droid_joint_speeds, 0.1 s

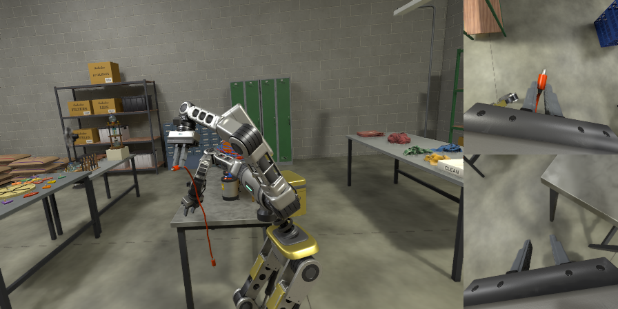R joints 117 63 -126 135 -113 93 -49, 363 -322 903, 25 -43 -86, -87 -50 0, 36. L joints 152 12 -108 73 -62 114 -80, 405 113 1278, 32 38 -87, 77 -64 0, 15. Torso joints 352. Base. Camera 440 1070 1500, -23 -95 -21, -96 25 -7

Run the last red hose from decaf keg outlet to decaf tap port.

[-0.01, -0.01, 0.00, -0.01, 0.00, -0.01, 0.00, 0.67, -0.01, 0.00, 0.00, -0.01, 0.00, 0.00, -0.01, 1.00, 0.000, 0.023, 0.000, -0.02]
